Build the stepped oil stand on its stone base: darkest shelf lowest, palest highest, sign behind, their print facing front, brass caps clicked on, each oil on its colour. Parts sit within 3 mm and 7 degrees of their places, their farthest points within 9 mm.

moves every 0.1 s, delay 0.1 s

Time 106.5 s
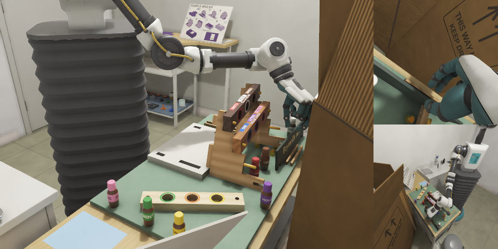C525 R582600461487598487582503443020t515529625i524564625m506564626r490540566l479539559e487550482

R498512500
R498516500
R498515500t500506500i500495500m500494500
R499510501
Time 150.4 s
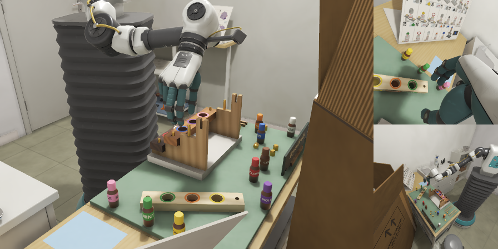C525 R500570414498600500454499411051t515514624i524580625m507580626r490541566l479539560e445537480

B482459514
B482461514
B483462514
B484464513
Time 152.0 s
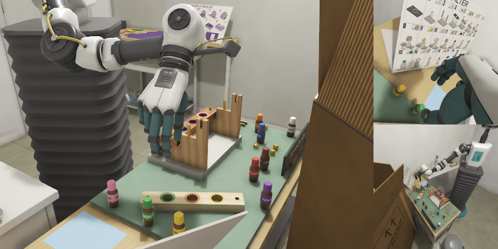C525 R494570382498600500464499407051t515514624i524580625m507580626r490541566l479539560e432537442

hold
hold
hold
hold
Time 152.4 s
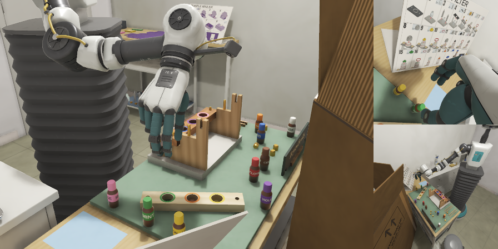C525 R494570382498600500464499407051t515514624i524580625m507580626r490541566l479539560e432537442

hold
R503505508499498499500
R507515514499497497500
R512530521499494495500
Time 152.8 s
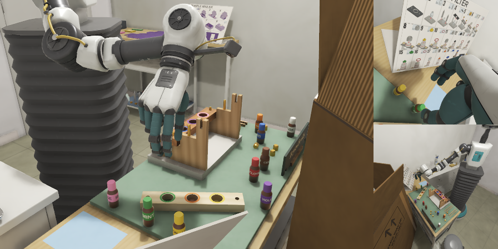C525 R494571382499600500464499407051t515514624i524580625m507580626r490541566l479539560e432538442

R514540525498492493500
R514548527498489491500
R513550525497487489500
R511551521498486488500
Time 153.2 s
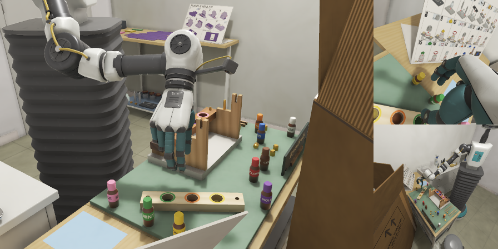C525 R500586391507600498474500403051t515514624i524580625m507580626r490541566l479539560e428546449

R508550516498486488500
R504542510499488490500
R501531506499491492500
R500516502500495495500
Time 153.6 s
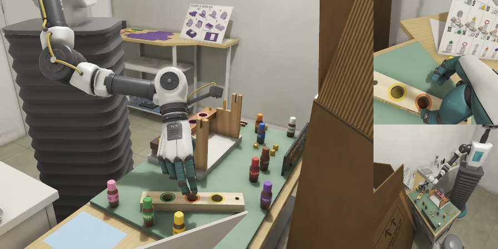C525 R504605397522598498492500400051t515514624i524580625m507580626r490541566l479539560e421552456

R499506501
hold
hold
hold
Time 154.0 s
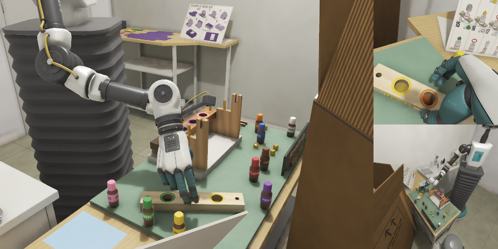C525 R504610398526597499496500400051t515514624i524580625m507580626r490541566l479539560e419553456

R500498501
hold
R501498501
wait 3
R500505501
R500511501
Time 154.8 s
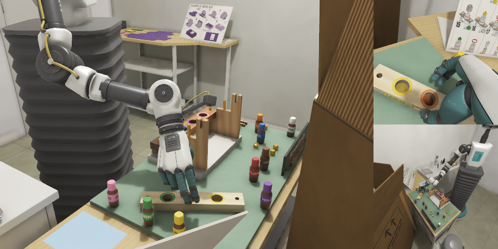C525 R504610398526597499496500400051t515514624i524580625m507580626r490541566l479539560e419553456

R499515501
R499513501t500506500i500495500m499494500
R500510501
R500506501i500495500m500494500
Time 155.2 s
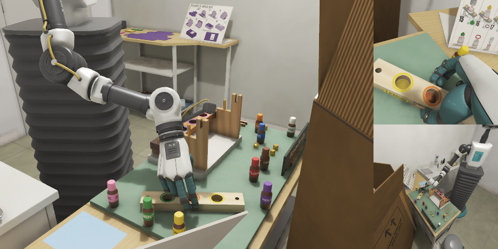C525 R504615398526597499496500400050t515514624i524580625m507579626r490541566l479539560e421554458

Rt500504500i500495500m500494500
Rt500499500i500495500m500499500
Rt499500500i499500500m500498499
Rt500507499i500498500m500496499r500500499l500500499
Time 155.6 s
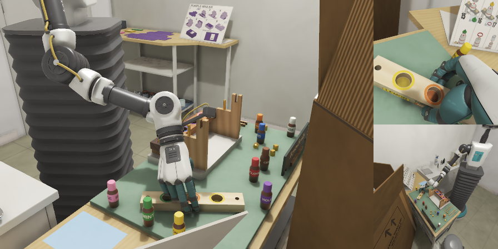C525 R504617398526597499496500400042t515517625i524574625m506574626r490541566l479539560e422554459

Rt501515497i499496499m500494498r500500497l500500497
Rt501518497i500493499m500492498l501500497
Rt501516497r500500497
R500492500t501516497i499492498m500491497r500500497l501501497
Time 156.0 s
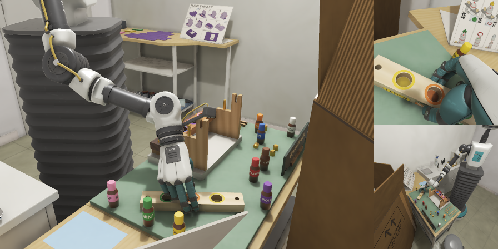C525 R504617398526597499496500400039t515519624i524574625m506573626r490541564l479539557e421554459

R500481500500498500500
R501465501500494500500r500500497
R501451503500488500500m499491498r500500497l500500498
R503442507500483500500
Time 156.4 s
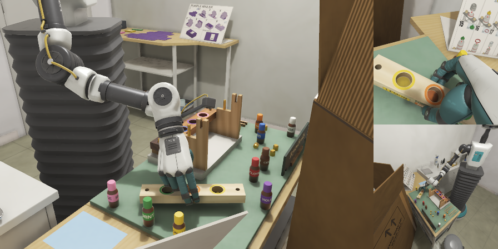C525 R505609398526597500501500400039t516519624i523573625m507573625r490541561l479540554e419553457

R504440512500481500500t501517497i500493499r500501497l500500498
R507442519500480500500
R509444524500479500500
R510448531500479500500i499492499r499501498l500501499
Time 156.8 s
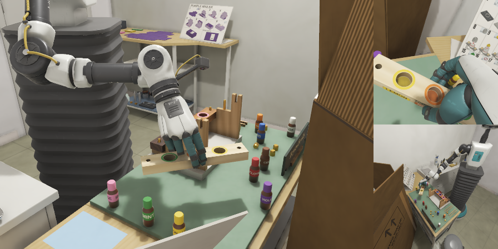C525 R507587403525597507526500404039t516519624i524573625m506573626r491541558l479540552e409547445

R511453537500479500500
R511461543500479500500
R512467547500479500500
R511475552500479500500r500501499l500501499
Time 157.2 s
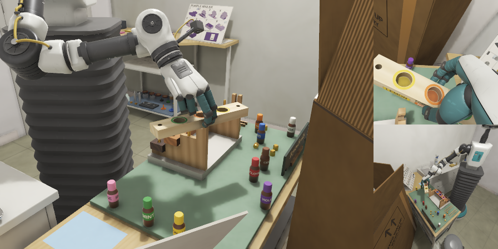C525 R511570418522597513552499415039t516519624i523573625m506573626r490542556l479541551e407541438

R511482556500479500500
R510491558501480500500
R509501559501481500500
R508513555500484500500
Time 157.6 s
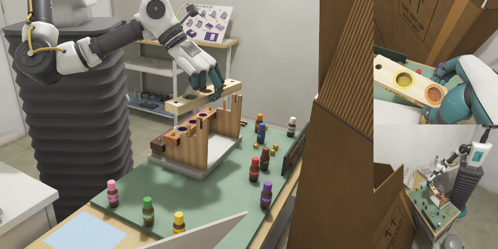C525 R515565439518597519574500432039t516519624i523573625m506573626r490543555l478542550e412547446

R508525548500487500500
R506531535500491500500
R503530520500495500500
R501522508500498500500
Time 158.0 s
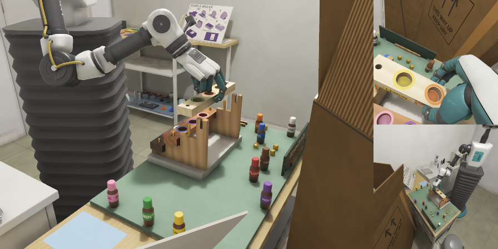C525 R518575456514597521584500445039t516519624i523573625m506573626r490543555l478542550e416558466

R500511502
hold
hold
hold
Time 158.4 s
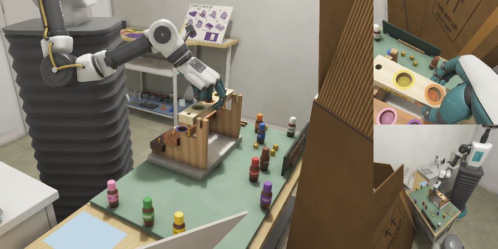C525 R518580457514597522584500446039t516519624i523573625m506573626r490543555l478542550e415560470

R500501502499499500500
R500504502
R499505502499499500500
R499504501
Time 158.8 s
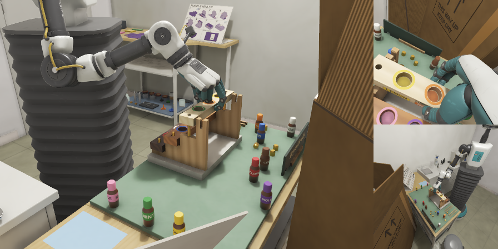C525 R518581457514597521585499447039t516519624i523573625m506573626r490543555l478542550e415560471

R500504501
R500505501
R500505501
R499506501
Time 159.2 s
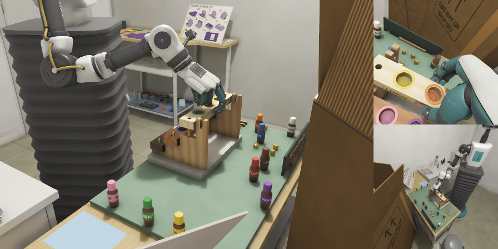C525 R518583457514597521585499447039t516519624i523573625m506573626r490543555l478542550e414560471

hold
hold
hold
R500504501
R500509501
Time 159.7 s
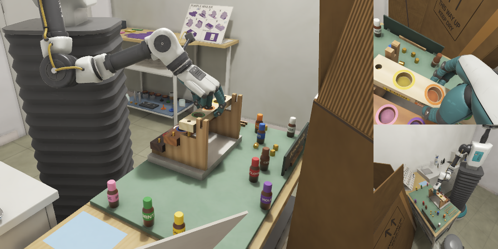C525 R518585457514597521585499447039t516519624i523573625m506573626r490543555l478542550e413561472

R500511501
R500508501
R500506501
R500504501
